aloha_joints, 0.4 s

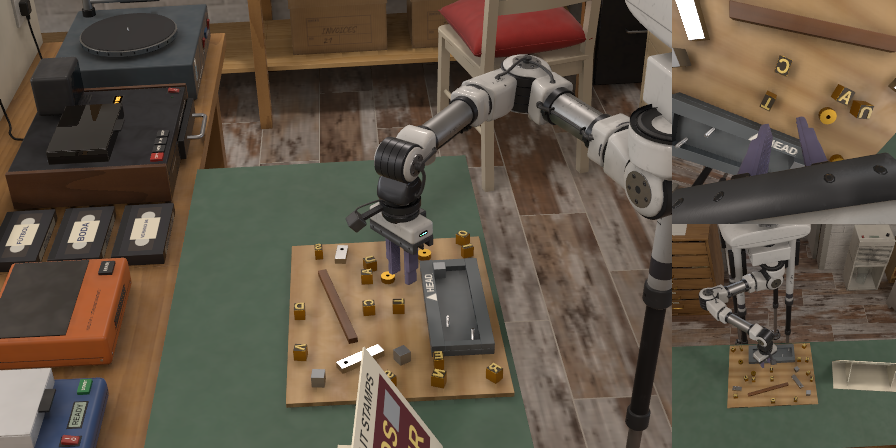R joints 81 94 -87 119 -84 91 15, 635 -151 73, -1 0 -100, 40 -92 0, 31. Torso joints 630. Base. Camera 1080 1266 1150, -19 -81 -55, -96 26 -5
[1.407, 1.648, -1.516, 2.076, -1.471, 1.586, 0.265, 0.29, 0.630, 0.000, 0.000, 0.000]

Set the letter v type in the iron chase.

[1.178, 1.672, -1.558, 1.861, -1.472, 1.557, 1.156, 0.29, 0.632, 0.000, 0.000, 0.000]
